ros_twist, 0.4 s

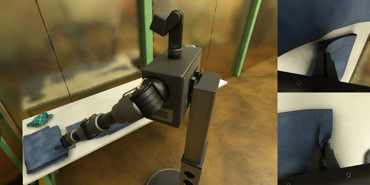R 247 -612 19, 42 -14 -90, -48 -87 -9, 9. L 727 248 34, 57 -44 -69, 53 -44 72, 3. Base. Camera -183 711 964, 44 -72 -54, -87 -48 -7

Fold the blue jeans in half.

right_twist: {linear: {x: 0.000, y: -0.001, z: 0.001}, angular: {x: 0.00, y: 0.00, z: 0.00}}
right_gripper: {position: 0.008}
left_twist: {linear: {x: 0.000, y: 0.000, z: -0.009}, angular: {x: -0.09, y: -0.04, z: -0.01}}
left_gripper: {position: 0.000}
cmd_vel: {linear: {x: 0.000, y: 0.000}, angular: {z: 0.000}}
